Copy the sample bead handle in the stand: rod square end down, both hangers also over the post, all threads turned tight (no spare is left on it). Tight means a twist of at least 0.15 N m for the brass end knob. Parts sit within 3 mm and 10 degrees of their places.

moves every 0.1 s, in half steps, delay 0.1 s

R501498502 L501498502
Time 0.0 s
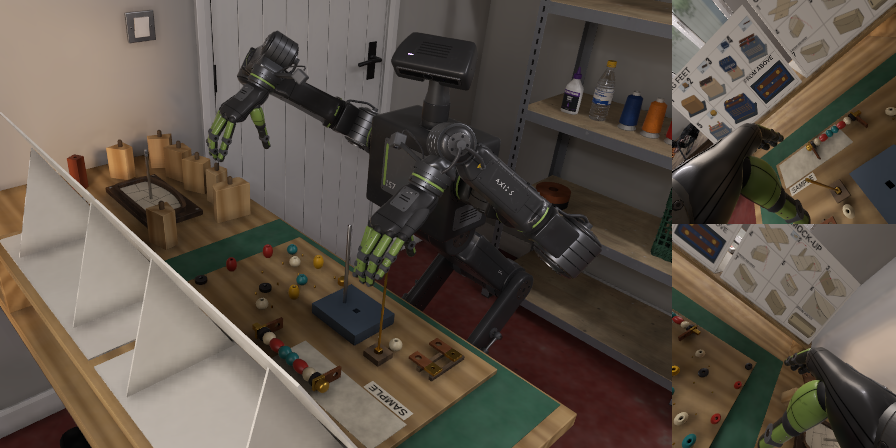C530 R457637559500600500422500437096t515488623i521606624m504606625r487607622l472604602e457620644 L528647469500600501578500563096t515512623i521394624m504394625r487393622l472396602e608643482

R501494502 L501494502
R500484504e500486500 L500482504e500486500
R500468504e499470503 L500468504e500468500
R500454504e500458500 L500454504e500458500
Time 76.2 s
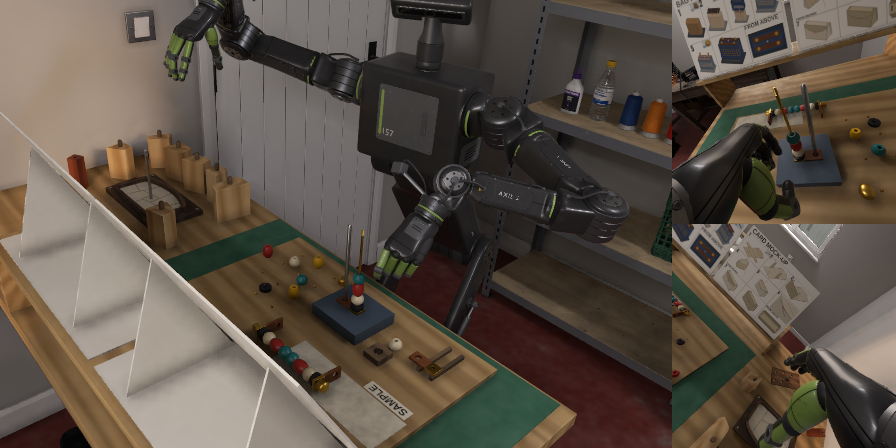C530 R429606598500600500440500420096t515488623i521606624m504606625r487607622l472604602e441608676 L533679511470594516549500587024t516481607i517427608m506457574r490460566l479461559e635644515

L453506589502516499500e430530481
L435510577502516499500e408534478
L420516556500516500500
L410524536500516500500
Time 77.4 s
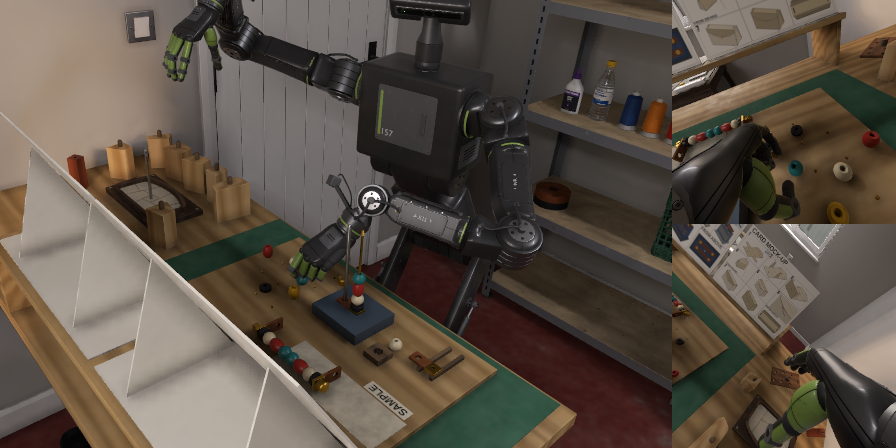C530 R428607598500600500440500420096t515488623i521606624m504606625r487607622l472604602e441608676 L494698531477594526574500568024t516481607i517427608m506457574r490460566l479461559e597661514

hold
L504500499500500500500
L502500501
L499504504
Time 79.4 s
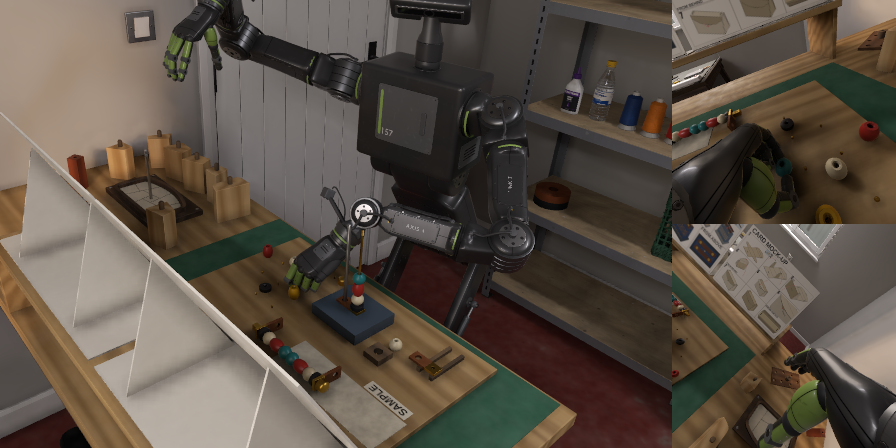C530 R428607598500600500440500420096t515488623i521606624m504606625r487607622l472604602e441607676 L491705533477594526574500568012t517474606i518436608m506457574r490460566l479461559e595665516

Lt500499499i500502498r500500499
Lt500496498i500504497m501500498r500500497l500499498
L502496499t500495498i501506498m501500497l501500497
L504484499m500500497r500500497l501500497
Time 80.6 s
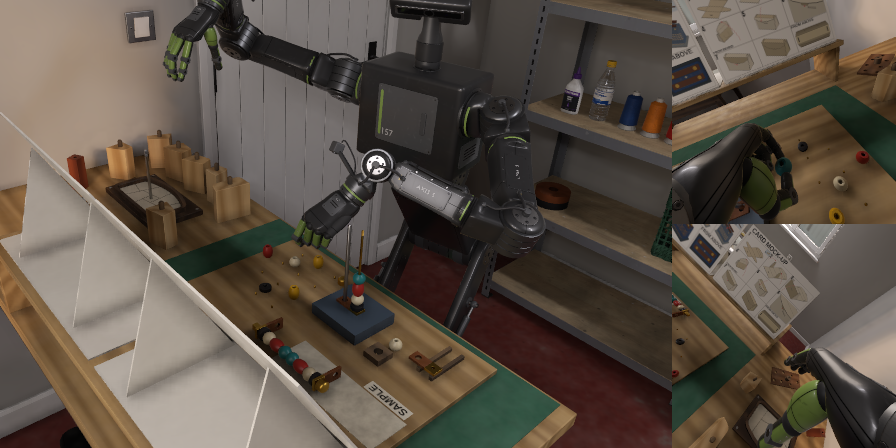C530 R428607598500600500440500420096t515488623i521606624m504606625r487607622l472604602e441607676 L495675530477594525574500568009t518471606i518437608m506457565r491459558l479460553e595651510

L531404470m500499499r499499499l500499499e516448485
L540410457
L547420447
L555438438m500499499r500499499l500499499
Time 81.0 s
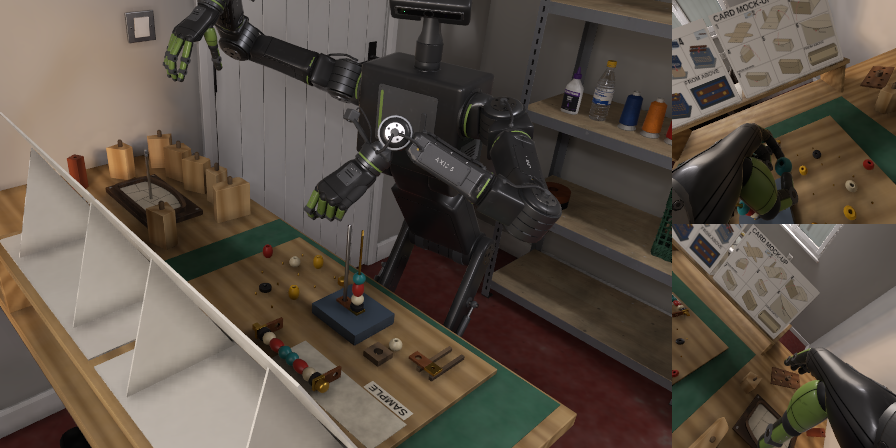C530 R428607598500600500440500420096t515488623i521606624m504606625r487607622l472604602e441608676 L502655522477594525574500568009t518471606i518437608m506456563r490458557l478459551e599640506

L562456432
L563476430
L560492433
L546508449
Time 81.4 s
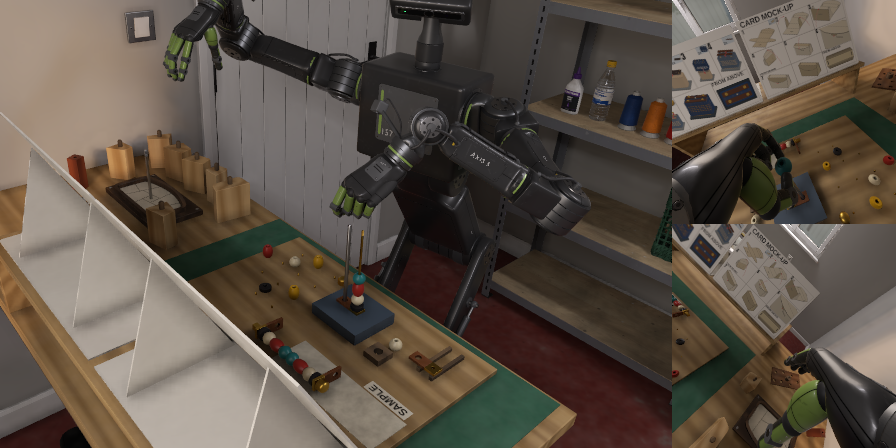C530 R428607598500600500440500420096t515488623i521606624m504606625r487607622l472604602e441608676 L514647508477594525574500568010t518471606i518437608m506455563r490458556l478458551e611636506

L529512471
L513508488
hold
hold
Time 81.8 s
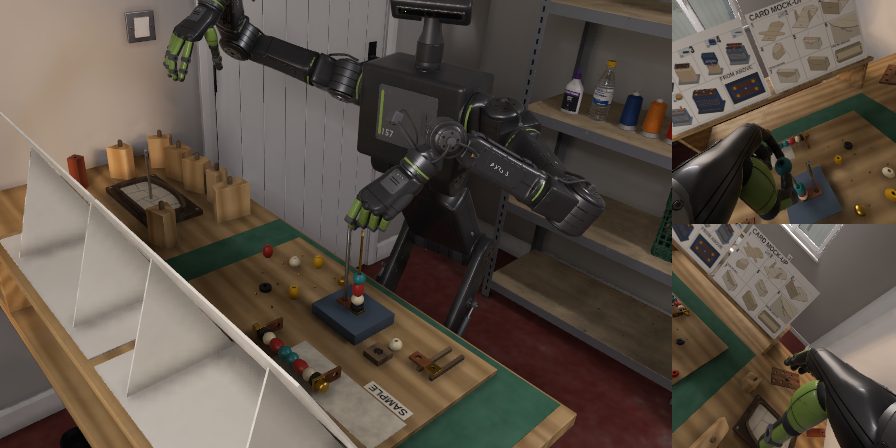C530 R428607598500600500440500420096t515488623i521606624m504606625r487607622l472604602e441608676 L520649502477594525574500568010t518471606i518437608m506455563r490458556l478458551e618637508

hold
L501504502
L501508502t499497498r500499500
L501512502
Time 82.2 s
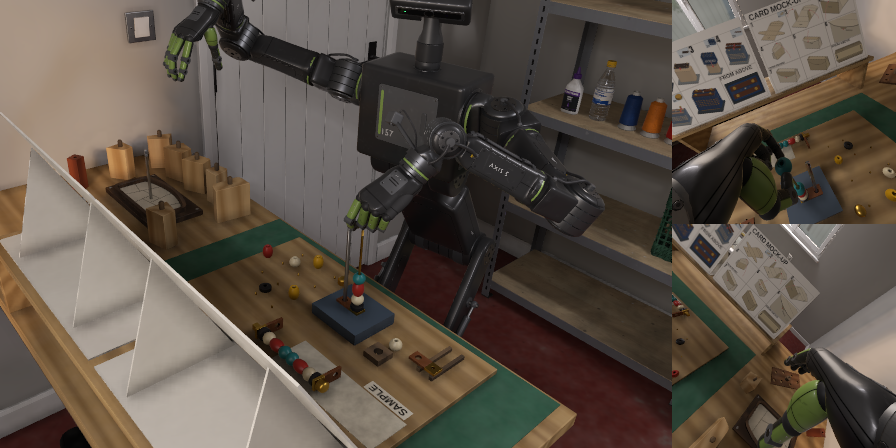C530 R428607598500600500440500420096t515488623i521606624m504606625r487607622l472604602e441608676 L519650502477594525574500568010t518471606i518437608m506455563r490458556l478458551e618637508

L502514501
hold
hold
L502498501
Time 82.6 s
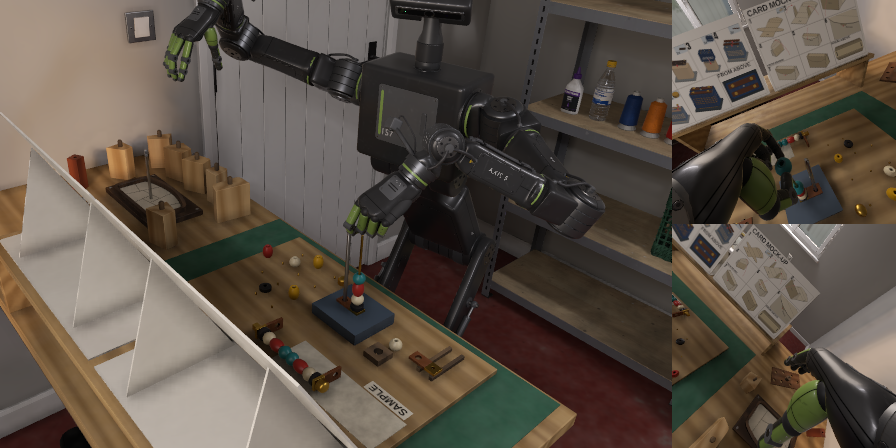C530 R428607598500600500440500420096t515488623i521606624m504606625r487607622l472604602e441608676 L519652502477594525574500568010t518471606i518437608m506455563r490457556l478458551e619638508

hold
L502500501t500496498i502509496
L502506501t500495498
L502514499i502510496
L502520499
L502526501i501509496
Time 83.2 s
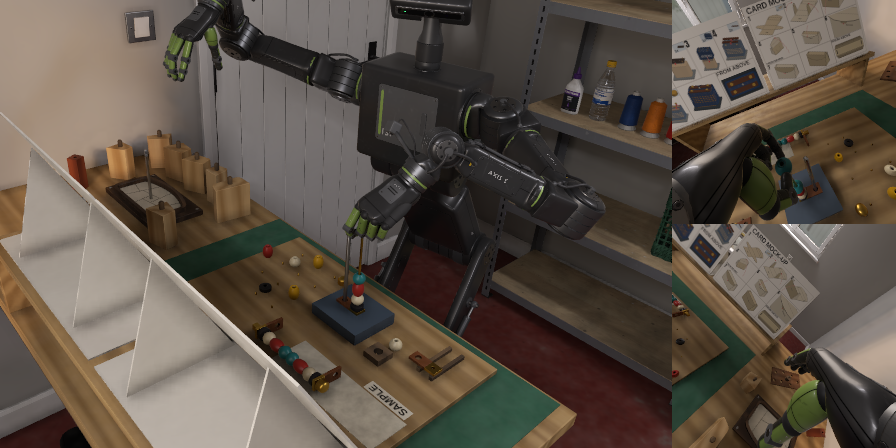C530 R428607598500600500440500420096t515488623i521606624m504606625r487607622l472604602e441608676 L519655502477594525574500568010t518471607i518437608m506455563r490457556l478458551e619639508

L502528501e509506504
L502528501
L502526501
L502528501
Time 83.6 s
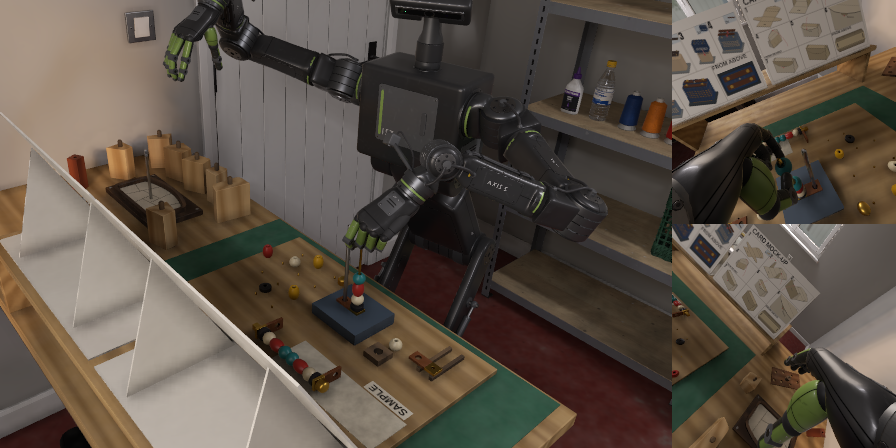C530 R428607598500600500440500420096t515488623i521606624m504606625r487607622l472604602e441608676 L519661502477594525574500568010t518471607i518437608m506455563r490457556l478458551e621640509

L502526501
L502526501
L502526501
L502528501
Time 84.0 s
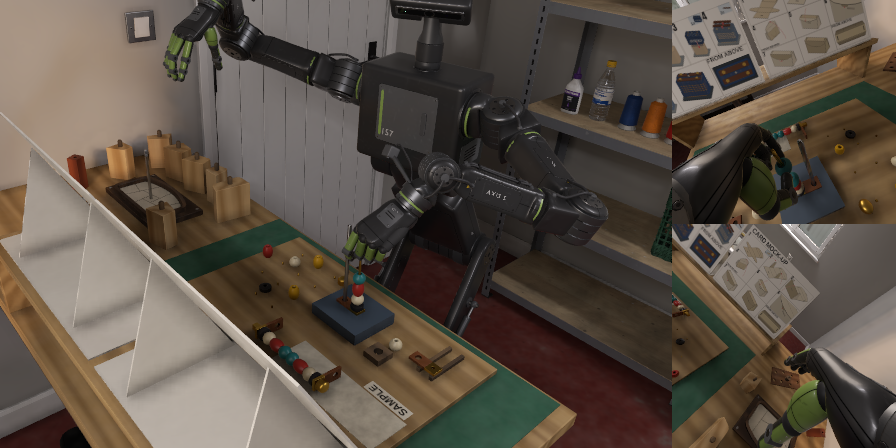C530 R428607598500600500440500420096t515488623i521606624m504606625r487607622l472604602e441608676 L520667502477594525574500568010t518471607i518437608m506455563r490457556l478458551e622643510

L502528499
L502526499
L502522501
L502518501t499496498i501507497
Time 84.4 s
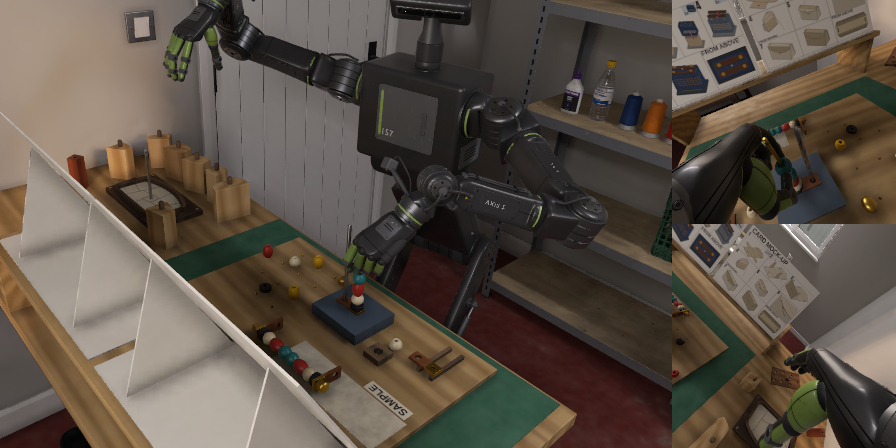C530 R428607598500600500440500420096t515488623i521606624m504606625r487607622l472604602e441608676 L519673502477594525574500568010t518471607i518437608m506455563r490457556l478458551e623645511

L502510501t500499499i501503499
Lt500501500i500499500
Lt500503500i500497500
Lt499506501i499496499
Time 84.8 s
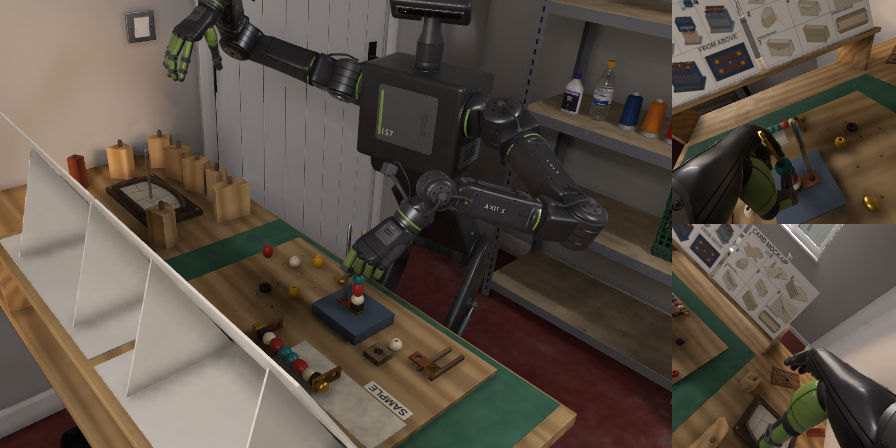C530 R428607598500600500440500420096t515488623i521606624m504606625r487607622l472604602e441608676 L520675502477594525574500568012t518472607i518435609m506455563r490457556l478458551e624646511

Lt499510500i499490499m500501505r500502503l500502504
Lt499507499i499492499m500502507r500501503l500501503
Lt500503499m500502508r500502506l501502506
L504498499t500499500i500500499m500500506r500500504l500501503
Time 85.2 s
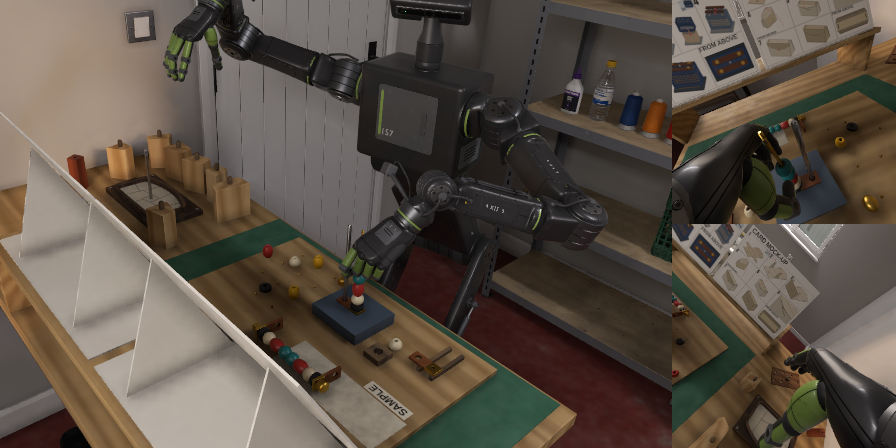C530 R428607598500600500440500420096t515488623i521606624m504606625r487607622l472604602e441608676 L520675502477594525574500568024t516481606i516426608m506457568r490458559l478459554e624646511

L512494492i500501500m500499504r500500504l500500503
L528490488t500499500r500500502l500500502
L550490492m500500501r500500502
L570492503m500500501l501500501
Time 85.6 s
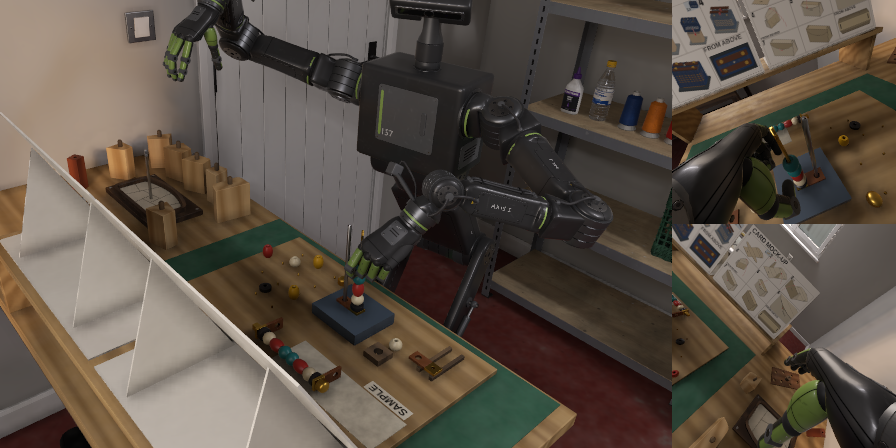C530 R428607598500600500440500420096t515488623i521606624m504606625r487607622l472604602e441608676 L523674500477594525573500568023t517480607i516427607m506456573r490459564l478460558e626646512

L571496530r500501501l501500501
L558504556r500501501
L528512582502502501500r500501501
L497516592
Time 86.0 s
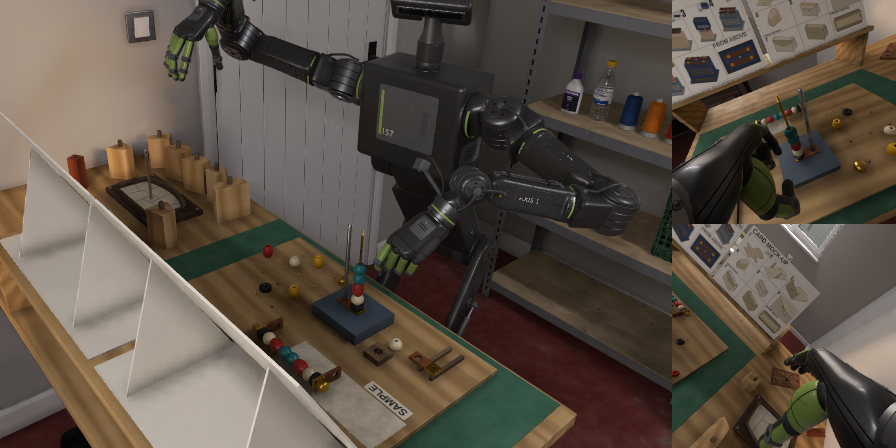C530 R429606598500600500440500420096t515488623i521606624m504606625r487607622l472604602e441608676 L537674508477594525573500568023t516480606i516427608m506456574r490460565l479461559e640641517

L470520592505504503500e474520491
L451522583506506505500
L436522575506508507500
L431522570508508506500
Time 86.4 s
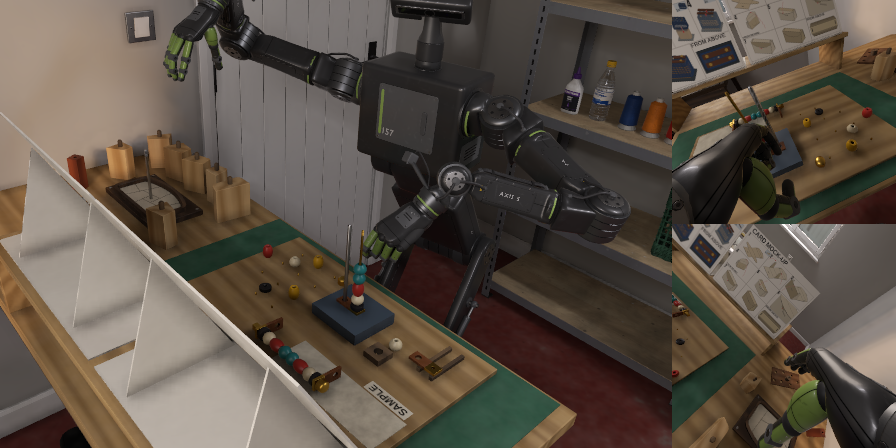C530 R428607598500600500440500420096t515488623i521606624m504606625r487607622l472604602e441607676 L529679527475592529576500565023t516480606i516427608m506456574r490460566l479461559e637645516

L425522563506508507500
L421522558504506505500
L417522553
L414522548e395540503
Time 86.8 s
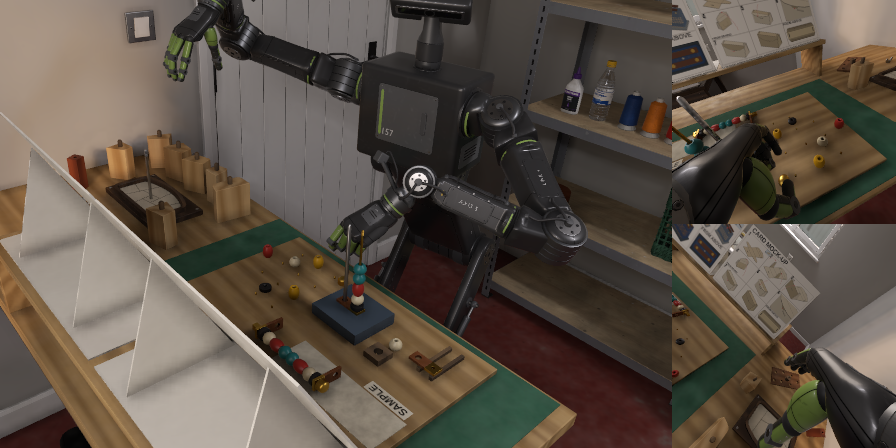C530 R428607598500600500440500420096t515488623i521606624m504606625r487607622l472604602e441607676 L512684540473590534579500561023t516480606i516427608m506456574r490460566l479461559e618657514

L411522544501500502500e395532509
L412522540
L411524538
L412526534
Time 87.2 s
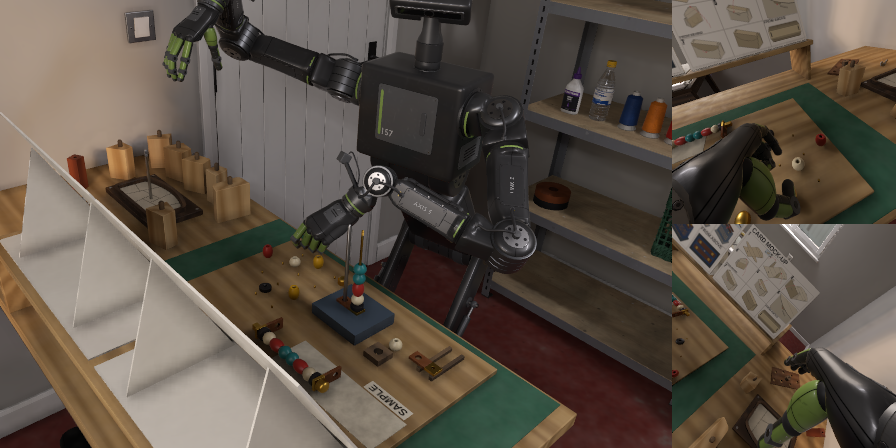C530 R428607598500600500440500420096t515488623i521606624m504606625r487607622l472604602e441608676 L492690550473590535579500561023t516480606i516427608m506456574r490460566l479461559e595665516

L417528530
L426526525
L445522518e448504523
L467518509
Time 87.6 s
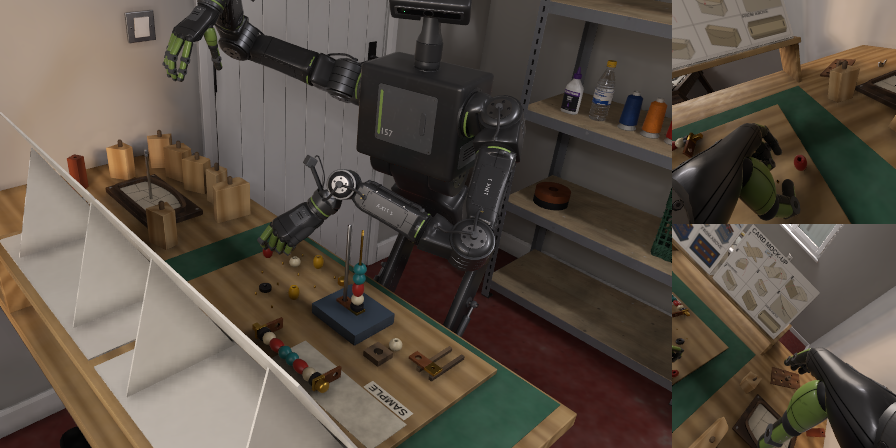C530 R428607598500600500440500420096t515488623i521606624m504606625r487607622l472604602e441607676 L475696556473590535579500561023t517480606i516427608m506456574r490460566l479461559e578670523

L488508503
L501502502
hold
hold
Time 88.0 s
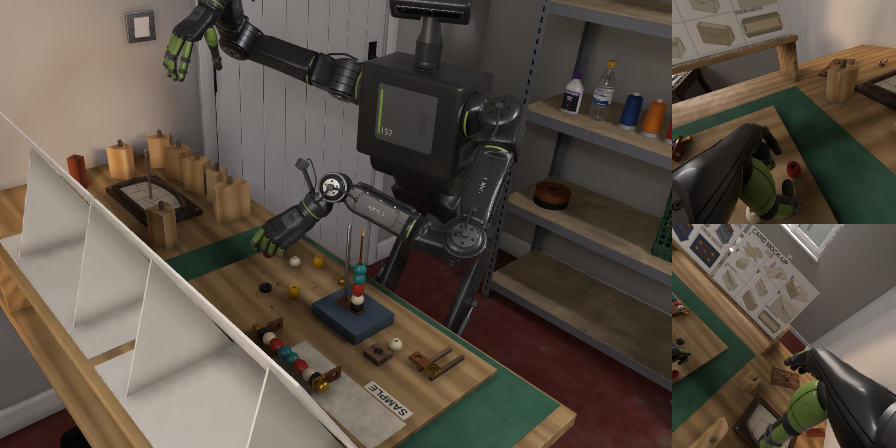C530 R428607598500600500440500420096t515488623i521606624m504606625r487607622l472604602e441607676 L472698557473590534579500561023t517480606i516427608m506456574r490460566l479461559e574670525

L499504504
L496512507
L493518510
L493520512
L496522509502500499500
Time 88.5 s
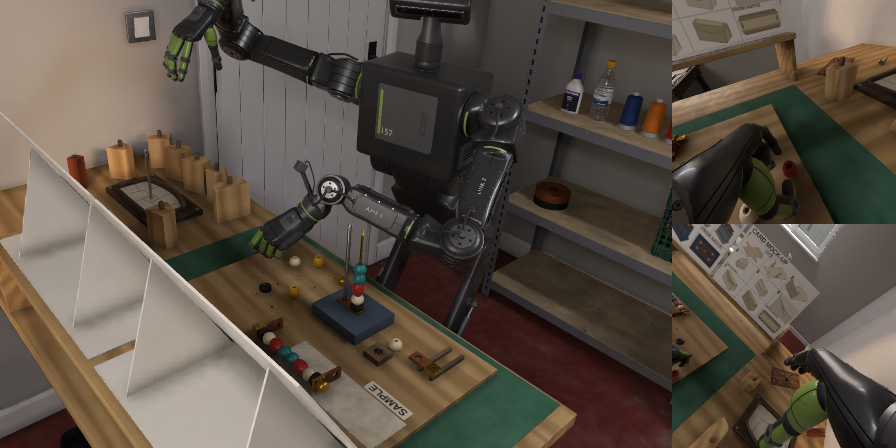C530 R428607598500600500440500420096t515488623i521606624m504606625r487607622l472604602e441607676 L470700558473590534579500561023t517480606i516427608m506456574r490460566l479461559e573671526

L499518504
L502510499
hold
hold
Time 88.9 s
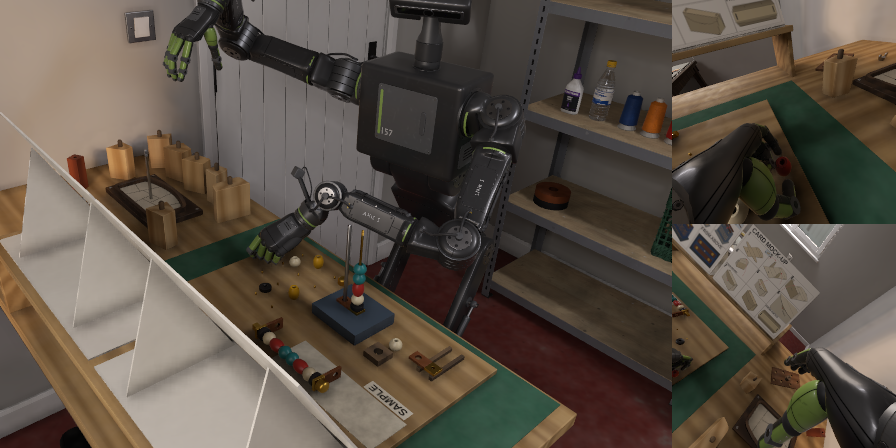C530 R428607598500600500440500420096t515488623i521606624m504606625r487607622l472604602e441607676 L469705560473590535579500561023t517480606i516427608m506456574r490460566l479461559e572673528

Lt501495500i501505500
hold
Li500505500
Lt500498500i500505500
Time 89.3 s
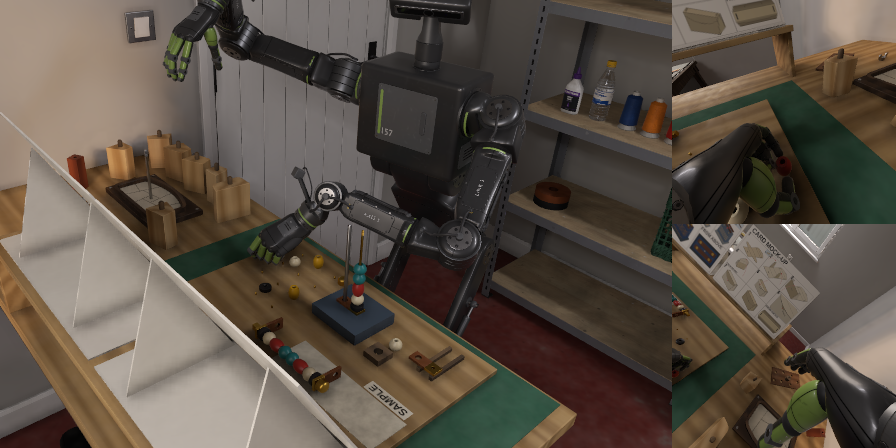C530 R428607598500600500440500420096t515488623i521606624m504606625r487607622l472604602e441607676 L469705560473590535579500561017t517476606i517431608m506456574r490460566l479461559e573673528

Li501505500
Lt500498500i501505500
Lt500497500i500505500
Lt500496500i500505500
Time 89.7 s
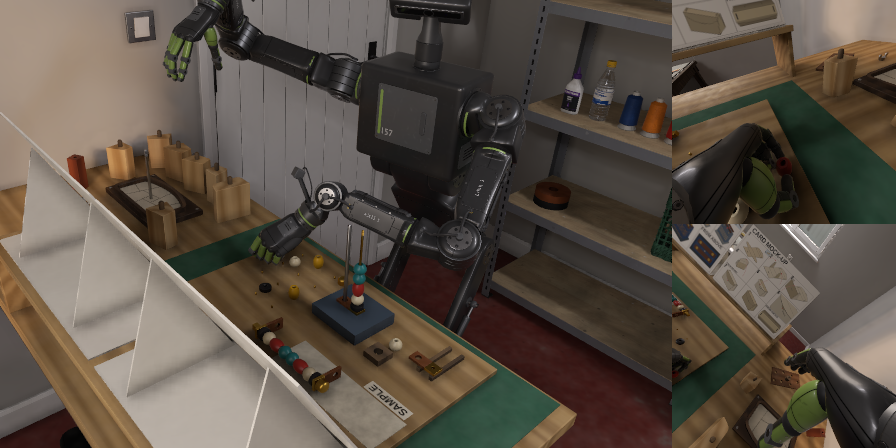C530 R428607598500600500440500420096t515488623i521606624m504606625r487607622l472604602e441607676 L469705560473590535579500561012t517473607i518437608m506456574r490460566l479461559e573673528

Lt500500499i500501499
Lt500498498i500503498m500500498r500500499l500500499
L502498501t501495498i501505497m500500497r500500497l500500497
Lm500500497
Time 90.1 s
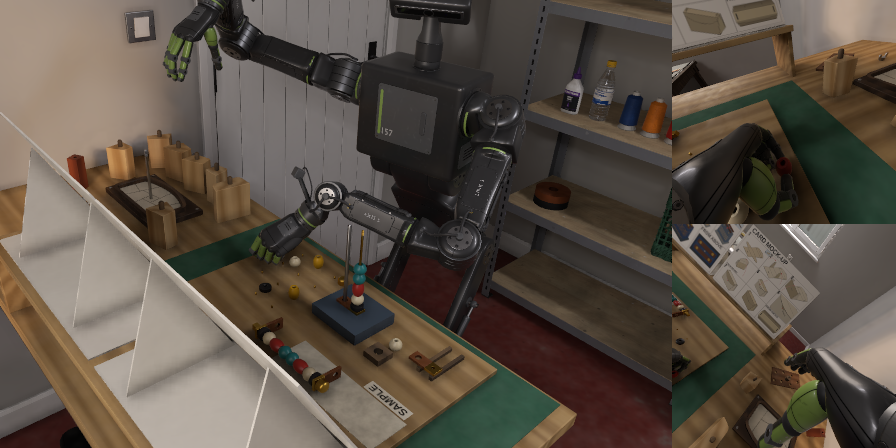C530 R428607598500600500440500420096t515488623i521606624m504606625r487607622l472604602e441607676 L469705560473590535579500561010t517472606i518438608m506456573r490460565l479461558e573673528

L504496499t500494498i501507497m500500497r500500497l501500498
L510484493m500500497r500500497l501499498
L518470484m500500497l501499498
L535452469m500500497r500500497l500500498
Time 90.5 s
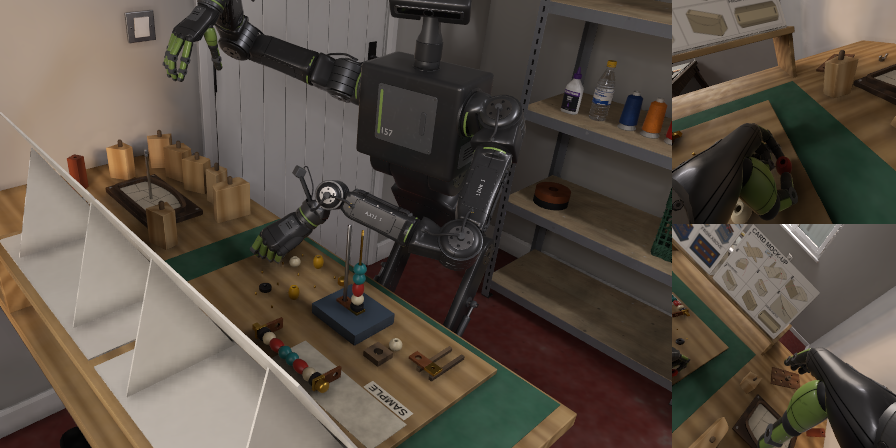C530 R428607598500600500440500420096t515488623i521606624m504606625r487607622l472604602e441607676 L471703558473590535579500561008t517470606i518438608m507456569r490460561l479460555e573673527

L549440455m500500497l500500498
L555428447m500500497r500499497l500500498e545458454
L557424444e547452455
L557418444m500499497l500499498e547450460
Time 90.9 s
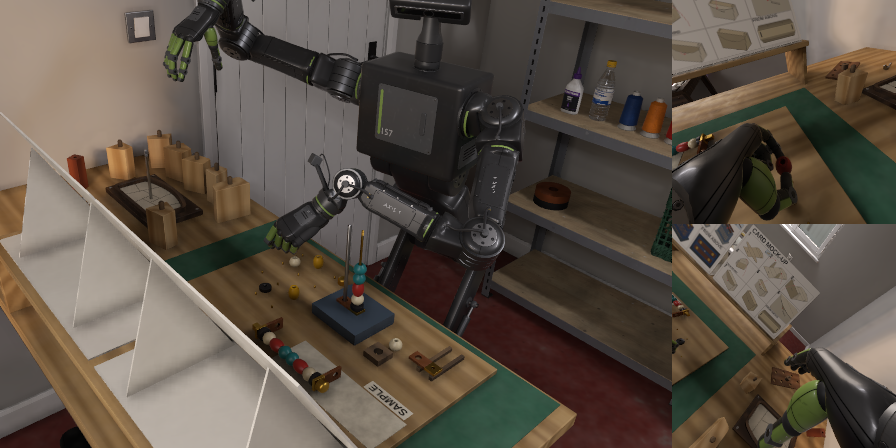C530 R428607598500600500440500420096t515488623i521606624m504606625r487607622l472604602e441607676 L480690548473590535579500561008t517470606i518437608m507456565r491460558l479460553e581667520

L553418445t500496498r499499499
L550414448
L548410449
L545408447r500499499l500499500
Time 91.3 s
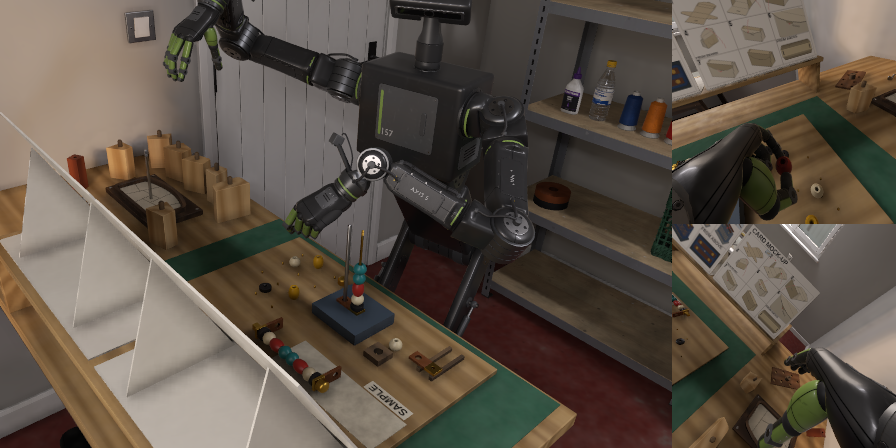C530 R428607598500600500440500420096t515488623i521606624m504606625r487607622l472604602e441608676 L491672537473590535579500561009t517470606i518437608m507455563r490459557l479459551e591656512

L545410447
L548416443
L551424438
L559442429
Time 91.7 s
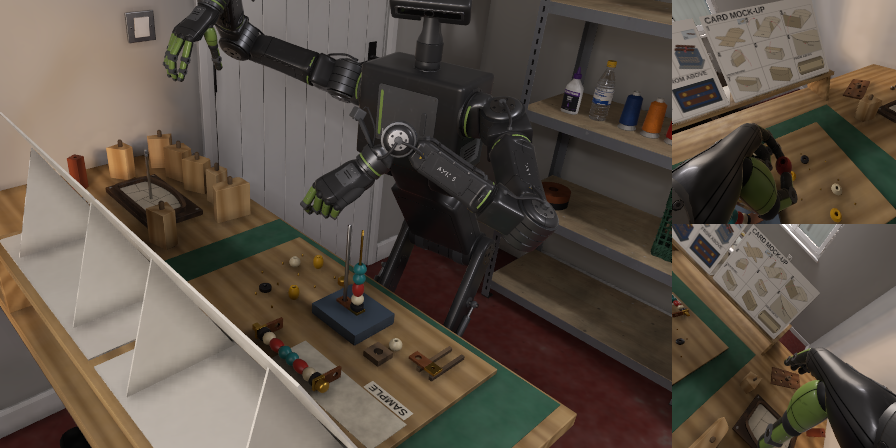C530 R428607598500600500440500420096t515488623i521606624m504606625r487607622l472604602e441608676 L500654524473590535579500561009t517470606i518437608m507455563r490458556l478458551e599646508

L566462425
L570482424e568484503
L567496429
L551504446
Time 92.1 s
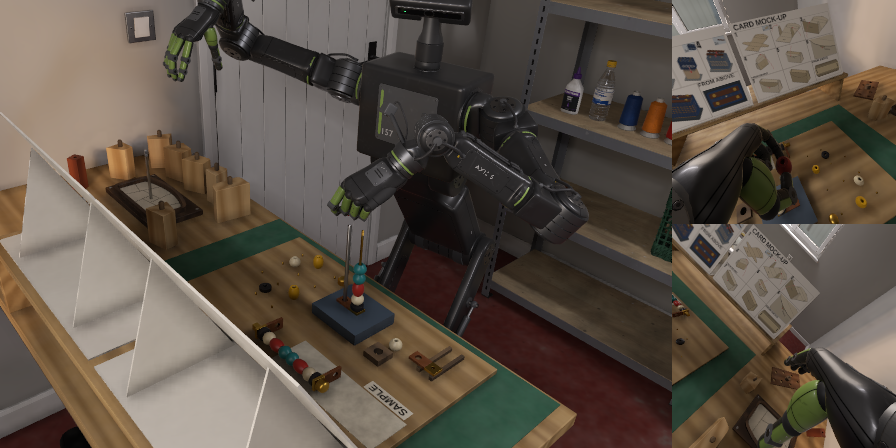C530 R428607598500600500440500420096t515488623i521606624m504606625r487607622l472604602e441608676 L514647508473590535579500561009t517470606i518437608m507455563r490458556l478458551e612641507

L532510468499500498500
L517508487
hold
hold
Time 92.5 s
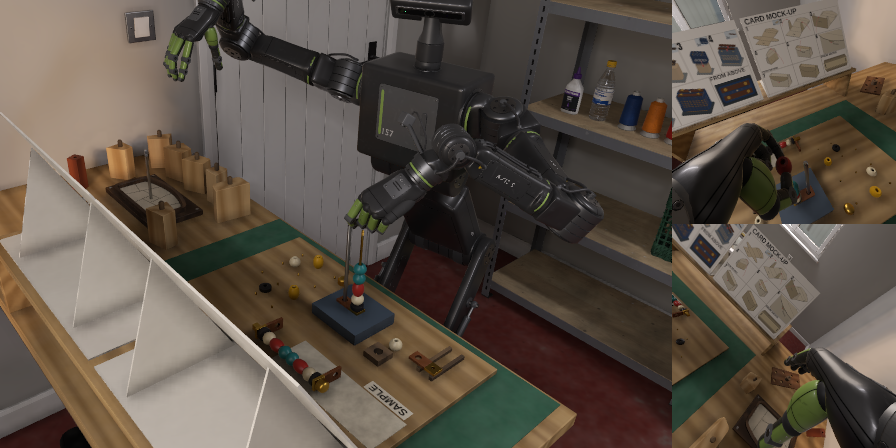C530 R428607598500600500440500420096t515488623i521606624m504606625r487607622l472604602e441608676 L520649502473590535579499561009t517470606i518437608m507455563r490458556l478458551e619641509

hold
L500504500
L498510499
L498514501
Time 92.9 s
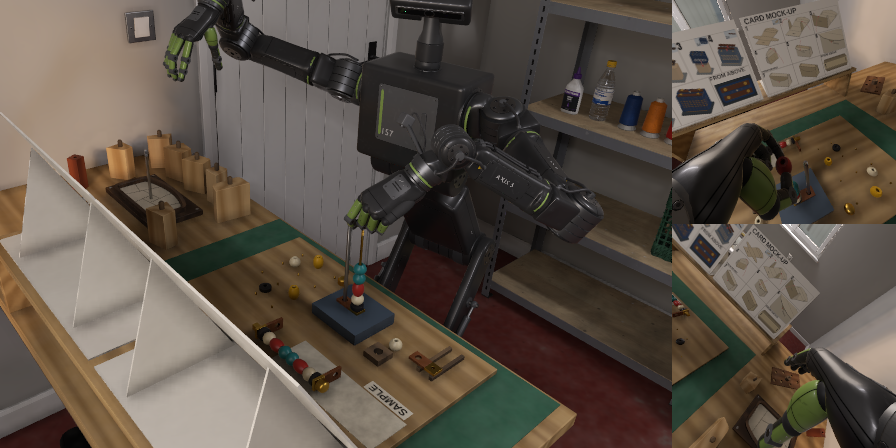C530 R428607598500600500440500420096t515488623i521606624m504606625r487607622l472604602e441608676 L520649502474590535579500561009t517470606i518437608m507455563r490458556l478458551e619641509

L501514502
hold
L504502501
hold
